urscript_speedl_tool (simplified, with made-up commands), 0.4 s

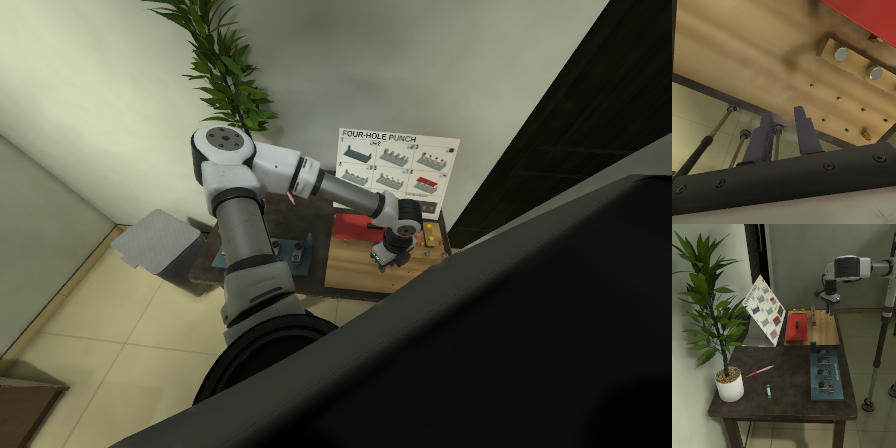R 148 598 298, 0 100 0, 85 0 53, 26. Camera 703, 0 80 60, 100 0 0

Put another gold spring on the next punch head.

speedl(in_tool([-0.157, 0.179, 0.006, 0.00, 0.00, -0.10]), a=5)
rq_move(196)
